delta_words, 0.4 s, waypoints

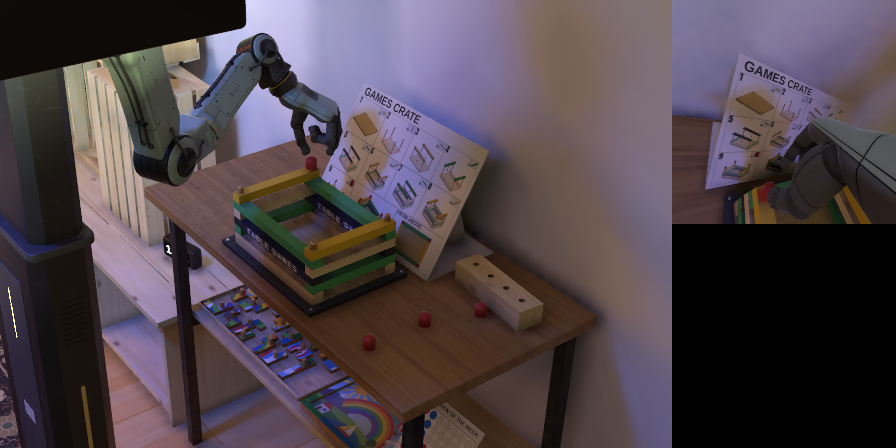R -37 1102 2128, 0 100 0, 100 0 -7, 19, tips 20 29 148, 20 82 150, 8 52 89, -13 49 80. Base. Camera 1289, 0 52 85, 100 0 0

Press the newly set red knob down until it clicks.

R right 13 down 12 tipaway 0t500500500i500500500m500500500r500500500
